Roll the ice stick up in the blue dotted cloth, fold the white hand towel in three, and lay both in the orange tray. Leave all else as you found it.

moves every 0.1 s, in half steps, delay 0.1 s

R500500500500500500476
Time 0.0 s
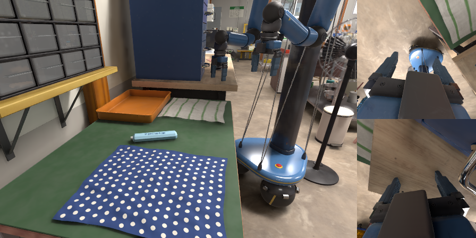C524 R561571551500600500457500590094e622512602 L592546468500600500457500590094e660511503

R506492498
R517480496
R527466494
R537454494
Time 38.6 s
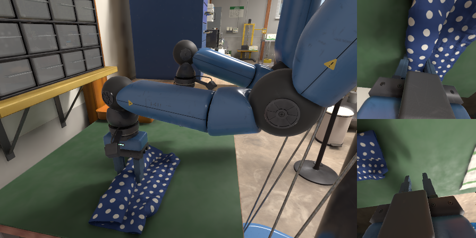C524 R506576408500600500522500597032e584536407 L468592356500600500598500478041e539526319

hold
L499500496502500499521
L498500494
L498500494
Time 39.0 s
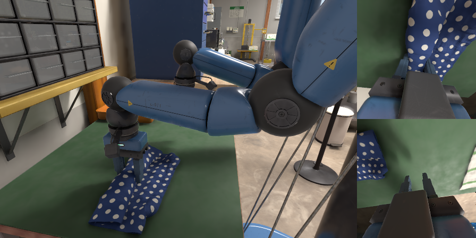C524 R506576408500600500522500597032e584536407 L468592355501600500598499478041e539526318

L500498493
L500496493
L499494496
R499500496 L500478500
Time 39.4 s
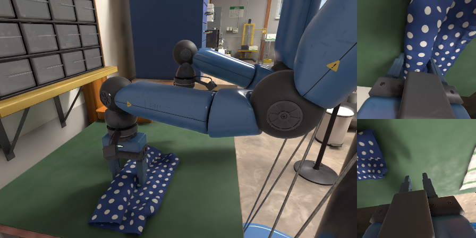C524 R506576408500600500522500597032e584536407 L468591354500600500598500478062e539526317

R499500491 L502460503500498500470
R496500486 L505442504500494500500
R495502482 L508434497500486500500
R494502477 L512456482500470500500
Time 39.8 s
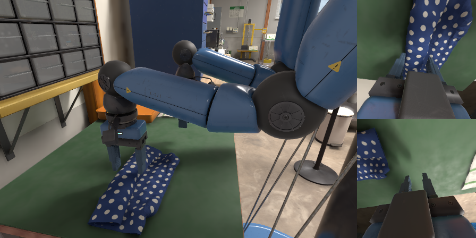C524 R505577405500600500522500597032e583536407 L469581354500600500598500481051e540527317

R494502473 L518486469500456500500
R492502467 L519502461500448500500
R491502465 L520502458499444498500
R490502463 L522502457499442498500
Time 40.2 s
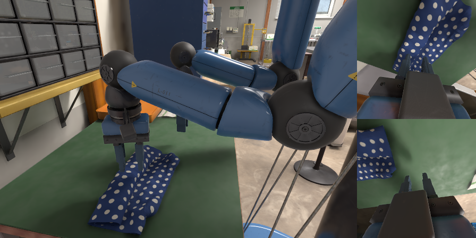C524 R503577399500600500522500597032e582536407 L472578347500600501599500515032e544529314

R490502463 L522502457500442500500
R491502465 L522502457500442500500
R491502465 L522502457500442500500
R492504462 L522502457500442500500
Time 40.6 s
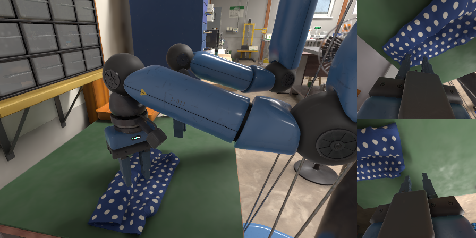C524 R501578391500600500522500597032e579536406 L477578338500600501582500557032e550532309

R490502463500500500500 L520502458499444498500
R491502468 L520502458499444498500
R493502471 L520500458500444500500
R494502477 L519500463500450500500
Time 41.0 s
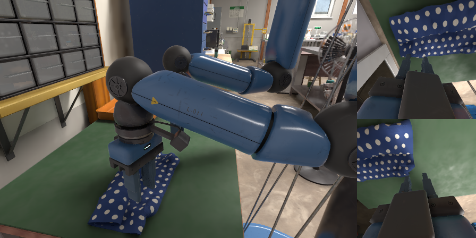C524 R499579383500600500522500597032e575536405 L482579328500600500551500586032e556534305

R497500481 L516500470500460500500
R497500485 L512502478499470498500
R498500489 L507500486499480498500
L503500493
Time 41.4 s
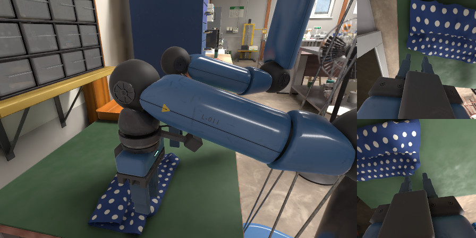C524 R499579379500600500522500597032e573535404 L485579322500600500524499597032e561535303

R499500498 L502500499498498501500
hold
hold
R503512493 L502510511
